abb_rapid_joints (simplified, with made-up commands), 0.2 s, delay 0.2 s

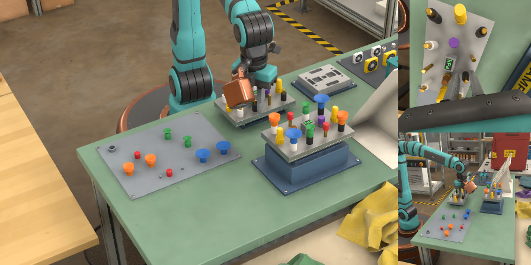R joints -13 0 105 0 75 51, 631 133 56, 0 0 -100, 61 79 0, 23. Camera 2078 -113 1068, -80 5 -60, 11 99 -6
MoveAbsJ [-13.1,-0.3,105.4,0.0,74.8,51.0], v10, fine, tool0;
g_MoveTo 23.2;

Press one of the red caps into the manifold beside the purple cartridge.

MoveAbsJ [-12.3,-0.3,102.3,0.0,77.9,50.2], v100, fine, tool0;
